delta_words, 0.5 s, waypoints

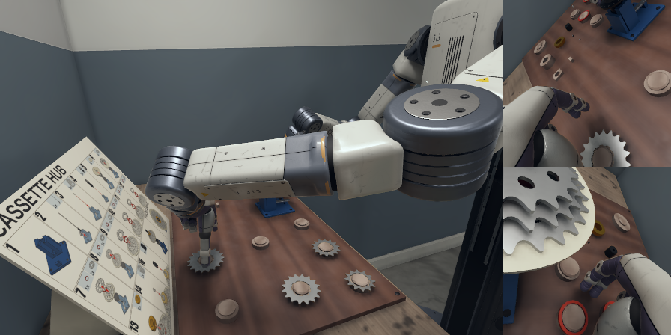R 55 343 809, -2 100 1, -98 -2 20, 54, tips 15 12 125, 24 82 126, 7 82 126, -10 41 66, -21 39 60. L -106 328 460, 0 100 4, 6 4 -100, 96, tips 15 9 124, 24 -102 125, 7 -102 126, -10 -40 66, -22 -39 59. Base. Camera 1210, -2 34 94, 100 5 0

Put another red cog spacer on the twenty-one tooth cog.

R right 0 tipaway 0t500500500i500500500m500500500r500500500l500500499 L left 3 down 17 near 6 cw 1t500499501i500500501m500500500r500499499l500500500 B500500500
